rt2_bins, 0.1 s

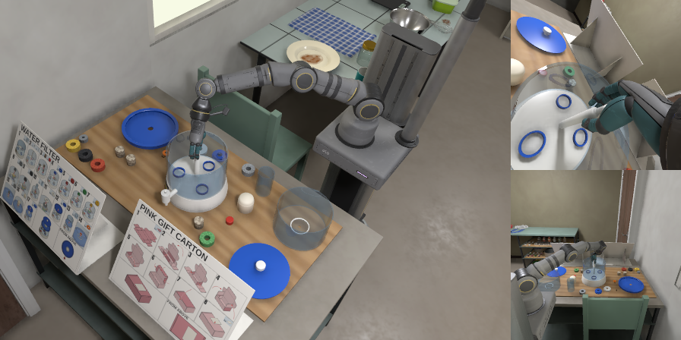R 546 -340 198, 0 0 -100, 91 41 0, 25, tips 13 21 104, 21 58 106, 6 58 105. Base. Camera 1314 358 1317, -57 -34 -75, -62 78 11

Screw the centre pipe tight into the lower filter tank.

0 128 128 128 128 128 128 209 128 130 128 128 126 128 128 126 128 128 128 128
